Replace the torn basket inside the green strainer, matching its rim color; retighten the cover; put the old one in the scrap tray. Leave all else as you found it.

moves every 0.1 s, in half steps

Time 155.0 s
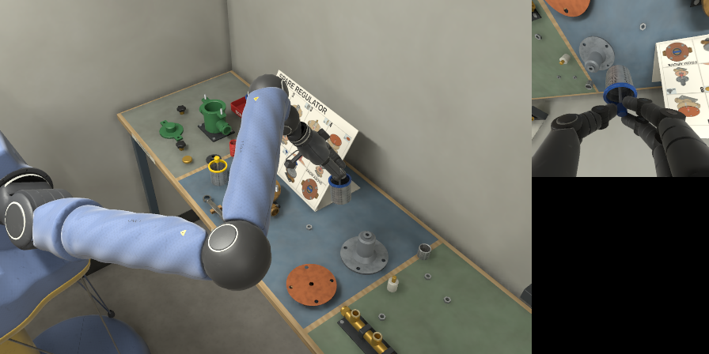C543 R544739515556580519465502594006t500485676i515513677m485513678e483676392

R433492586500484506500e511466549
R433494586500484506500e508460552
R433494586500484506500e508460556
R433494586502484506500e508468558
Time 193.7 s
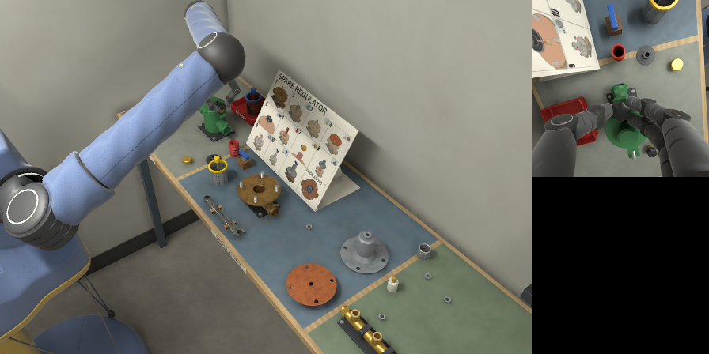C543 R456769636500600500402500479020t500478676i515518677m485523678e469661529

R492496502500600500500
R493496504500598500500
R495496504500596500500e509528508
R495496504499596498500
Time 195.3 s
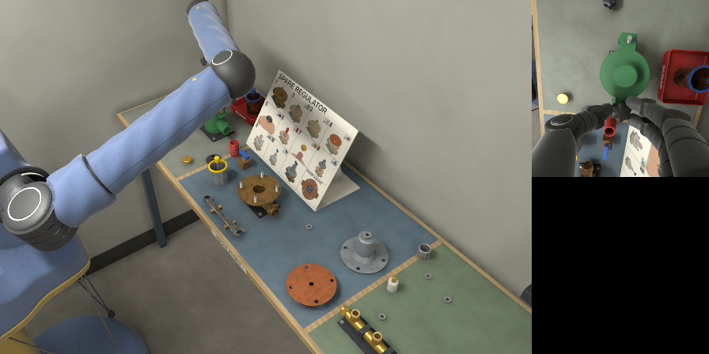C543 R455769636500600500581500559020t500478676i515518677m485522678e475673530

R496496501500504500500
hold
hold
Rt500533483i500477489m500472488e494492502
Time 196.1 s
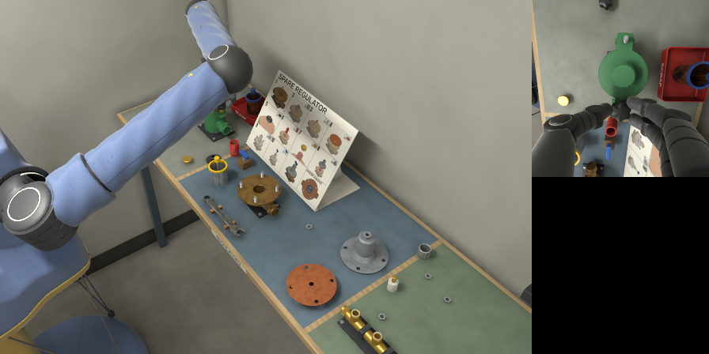C543 R455768636500600500581500558025t500475676i515520678m485524678e473669530

R497480499500454500500t500497500i500504500m500503500e496494501
R497486499500430500500t500494500i500509500m500506500e494488500
R497492499500410500500e490480501
R496498501500402500500m500503500e486478502
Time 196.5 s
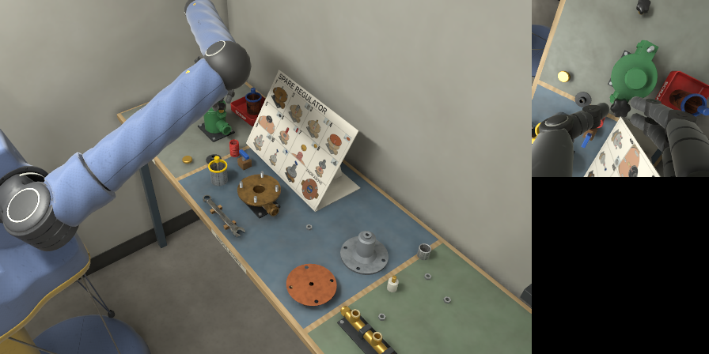C543 R455766636500600500543500590037t500469677i515527678m485529678e472665529

R498498501500402500500
R497496499500402500500
R499496498500402500500i500501500e486476502
R498498501500400500500
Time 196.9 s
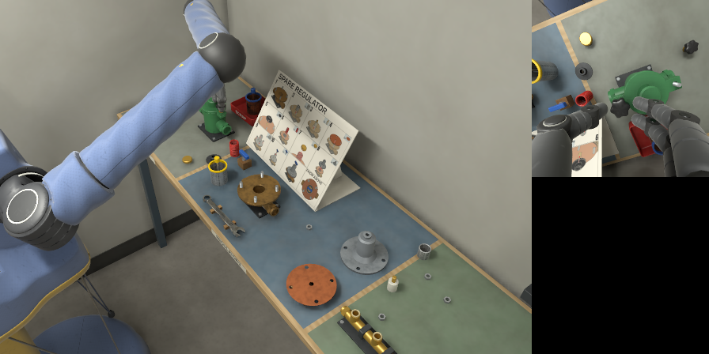C543 R455766636500600500471500596040t500468677i515530678m485530678e469659529

R498498501500400500500e480474504
R496498499500402500500
R497496499500402500500
R498496501500400500500e478472505
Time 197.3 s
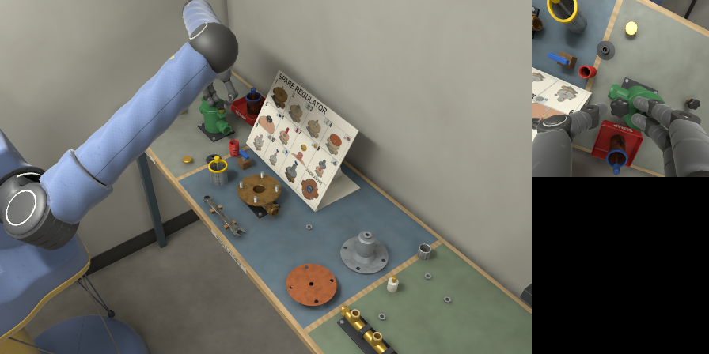C543 R455766636500600500414500551040t500468677i515530678m485530678e465653529

R498496501500400500500
R496496501500398500500e472470505
R498496501502396499500
R498496501502396499500e472468505
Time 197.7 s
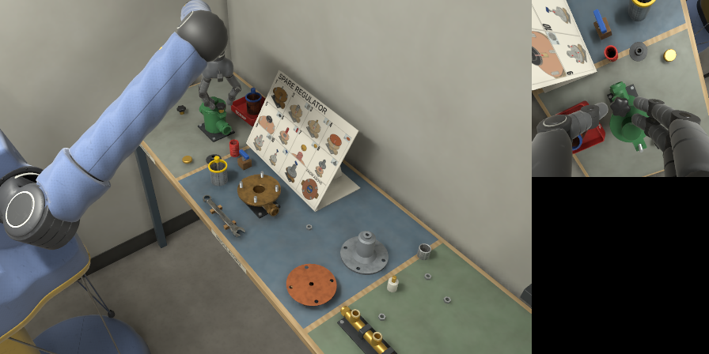C543 R455766636500600500403500476040t500468677i515530678m485530678e459645530

R497496499500396500500
R496498499500398500500
R496498499500396500500e465472509
R498496501500394500500
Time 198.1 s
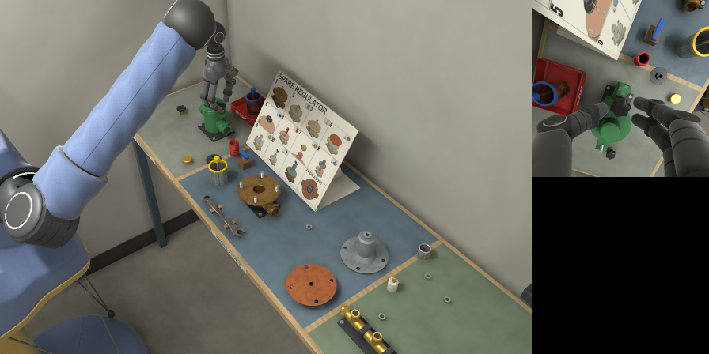C543 R455766636500600500448500414040t500468677i515530678m485530678e451638531

R496496501500392500500
R497496499500392500500e457470511
R496498499500390500500
R497496499503390501500
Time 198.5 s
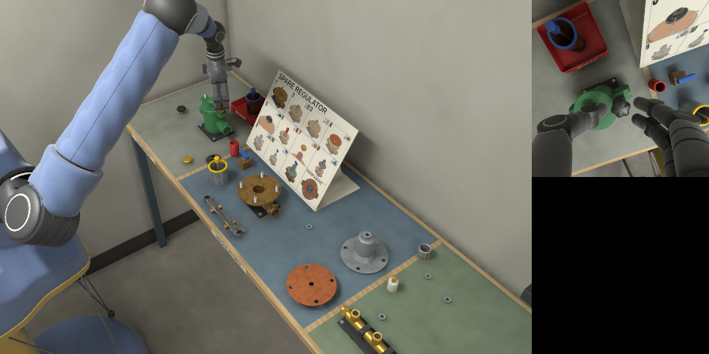C543 R455766637500600499528499404040t500468676i515530678m485530678e441630533

R497496499501396502500
R497496499500402500500e472488511
R496498499500406500500e490498507
R497498499500406500500e503506503
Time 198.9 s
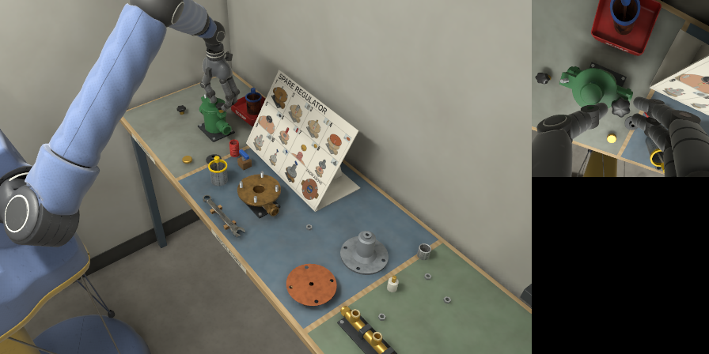C543 R455766636500600500586500449040t500468676i515530678m485530678e435626534

R497498499500406500500e505508503
R497498499500406500500e503506503
R496496499500406500500e503506503
R496502499500414500500e506508506
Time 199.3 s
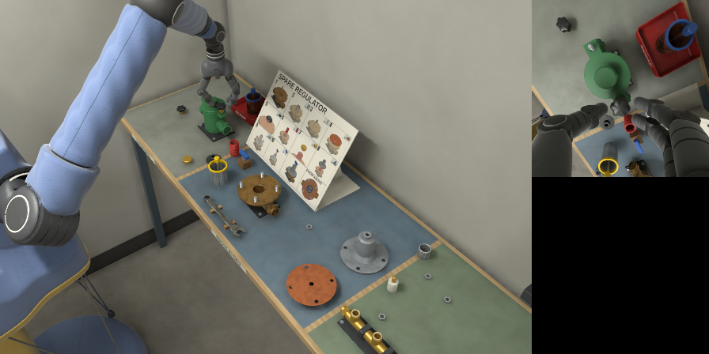C543 R455766636500600500598500518040t500468676i515530678m485530678e436626534

R497508499500428500500e507512508
R498508501500456500500e507512508
R498502501500484500500
hold
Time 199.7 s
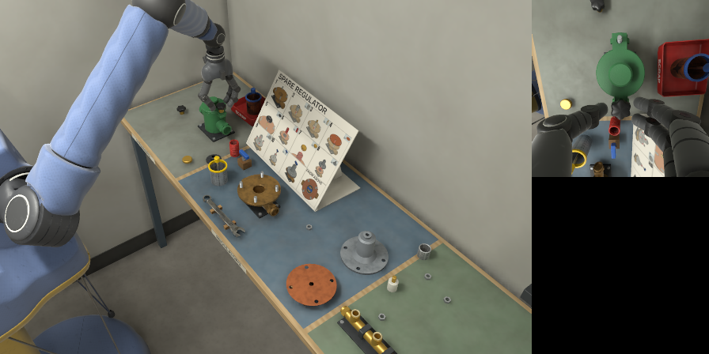C543 R455768636500600500586500551040t500468676i515530678m485530678e436627534

R497496499500500500500
hold
Rt500502500i500498500m500498500
R496500501t500505500i500496500m500495500
R496504501
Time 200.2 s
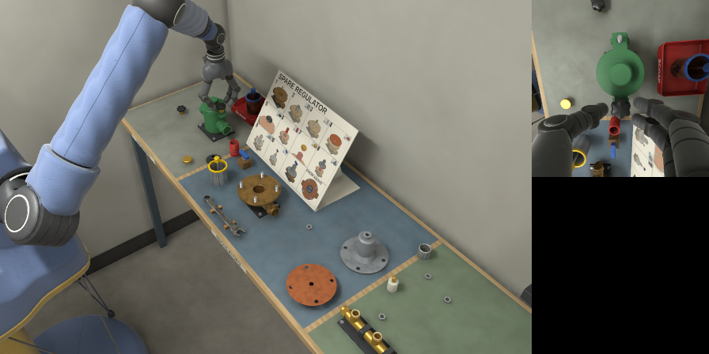C543 R455768636500600500586500551037t500470676i515529678m485529678e436627534

R498506501t500505500i500496500m500495500
R497504499t500505500i500496500m500495500
Rt500505500i500496500m500495500
R497496499t500499500i500496500m500495500
